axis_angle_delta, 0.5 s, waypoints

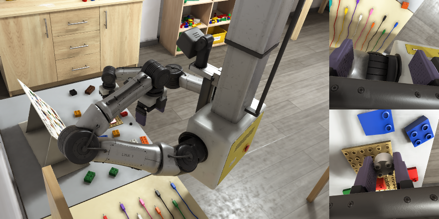R 680 -36 55, 0 0 -100, -32 -95 0, 30. L 199 222 427, 1 1 -100, 1 -100 -1, 94. Base. Camera -317 916 1182, 42 -64 -64, -77 -62 11

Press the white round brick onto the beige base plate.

right position: 0.0 0.0 -0.4; gripper: 0.0
left position: 0.0 0.0 0.0
